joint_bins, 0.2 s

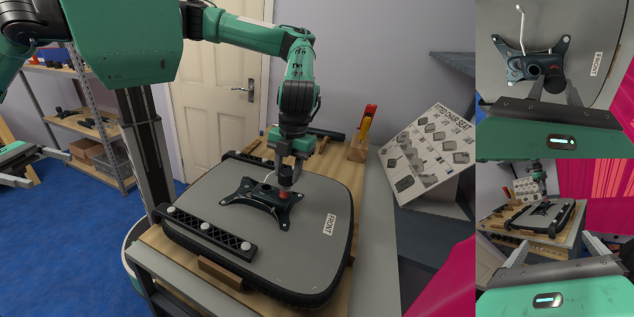R joints -56 30 27 129 -62 48 -89, 292 -317 228, 63 73 -26, 76 -65 -1, 110. L joints 75 35 -92 85 79 -78 155, 641 191 192, 0 0 -100, 97 23 0, 42. Torso joints 805. Base. Camera 947 -195 523, -70 51 -51, 59 80 -1

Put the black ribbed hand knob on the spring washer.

128 128 128 128 128 128 128 255 126 127 128 126 126 130 127 75 128 128 128 128
